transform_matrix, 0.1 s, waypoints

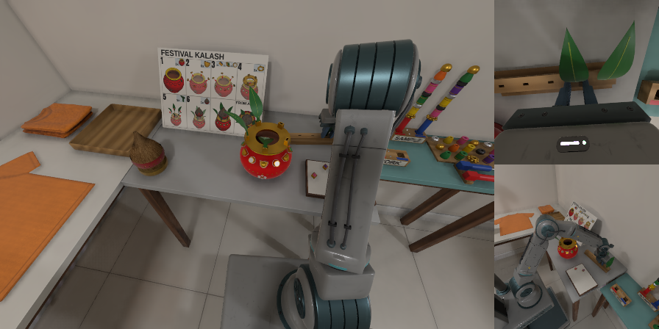R 605 -121 36, 21 1 -98, 5 -100 0, 22. Base. Camera 0 155 558, 64 4 -77, 6 -100 0
matrix: 0.977 0.046 0.206 0.605 0.044 -0.999 0.011 -0.121 0.207 -0.002 -0.978 0.036; gripper: 0.022
base: 0.000 0.000 0.000

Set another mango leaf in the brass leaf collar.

matrix: 0.977 0.045 0.208 0.605 0.044 -0.999 0.011 -0.120 0.208 -0.002 -0.978 0.037; gripper: 0.000
